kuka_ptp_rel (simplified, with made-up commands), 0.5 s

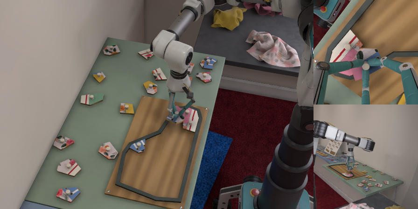R joints 74 33 -88 100 -105 85 -118, 455 -52 72, -1 0 -100, 100 9 -1, 10, tips 0 -10 199, 10 6 199, -10 6 199. Torso joints 413. Base. Camera 378 1156 1420, 9 -67 -73, -99 -13 1

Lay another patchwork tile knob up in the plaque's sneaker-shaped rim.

PTP_REL {A1 -1.37, A2 -0.80, A3 -0.77, A4 -1.59, A5 -1.39, A6 -1.57, A7 -0.55}
GRIP(0.0)
